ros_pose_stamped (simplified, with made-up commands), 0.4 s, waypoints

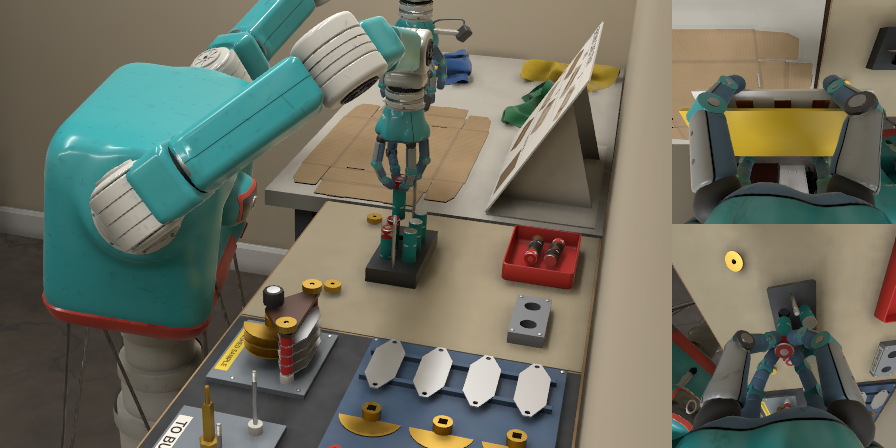R 394 66 925, 0 0 -100, 39 -92 0, 15, tips 0 -13 123, 14 0 123, 0 15 123, -15 0 123. L 406 318 1002, 0 0 -100, 54 -84 0, 101, tips 0 60 123, 59 0 124, 0 -55 123, -54 0 124. Base. Camera 401 -1384 1536, -7 90 -43, 100 8 1
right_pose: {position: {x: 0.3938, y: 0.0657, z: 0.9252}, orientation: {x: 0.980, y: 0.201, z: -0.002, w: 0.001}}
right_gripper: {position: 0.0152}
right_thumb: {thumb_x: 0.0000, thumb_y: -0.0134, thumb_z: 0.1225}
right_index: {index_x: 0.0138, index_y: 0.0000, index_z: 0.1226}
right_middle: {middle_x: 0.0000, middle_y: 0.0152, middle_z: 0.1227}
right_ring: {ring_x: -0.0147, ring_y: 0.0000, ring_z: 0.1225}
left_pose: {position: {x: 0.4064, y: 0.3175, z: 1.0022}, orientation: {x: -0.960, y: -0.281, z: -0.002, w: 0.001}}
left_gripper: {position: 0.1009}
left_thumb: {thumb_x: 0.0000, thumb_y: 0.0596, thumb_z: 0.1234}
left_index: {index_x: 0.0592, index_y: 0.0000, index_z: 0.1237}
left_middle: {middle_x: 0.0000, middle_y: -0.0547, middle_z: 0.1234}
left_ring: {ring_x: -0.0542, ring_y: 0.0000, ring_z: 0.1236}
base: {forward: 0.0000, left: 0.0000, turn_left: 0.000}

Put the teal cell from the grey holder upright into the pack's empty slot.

right_pose: {position: {x: 0.3936, y: 0.0655, z: 0.8878}, orientation: {x: 0.980, y: 0.201, z: -0.002, w: 0.001}}
right_gripper: {position: 0.0004}
right_thumb: {thumb_x: 0.0000, thumb_y: -0.0014, thumb_z: 0.1156}
right_index: {index_x: -0.0041, index_y: 0.0000, index_z: 0.1118}
right_middle: {middle_x: 0.0000, middle_y: -0.0032, middle_z: 0.1123}
right_ring: {ring_x: 0.0028, ring_y: 0.0000, ring_z: 0.1125}
left_pose: {position: {x: 0.4064, y: 0.3174, z: 1.0029}, orientation: {x: -0.960, y: -0.281, z: -0.002, w: 0.001}}
left_gripper: {position: 0.0859}
left_thumb: {thumb_x: -0.0010, thumb_y: 0.0501, thumb_z: 0.1245}
left_index: {index_x: 0.0482, index_y: -0.0020, index_z: 0.1247}
left_middle: {middle_x: -0.0050, middle_y: -0.0391, middle_z: 0.1235}
left_ring: {ring_x: -0.0392, ring_y: -0.0020, ring_z: 0.1236}
base: {forward: -0.0001, left: 0.0000, turn_left: 0.000}
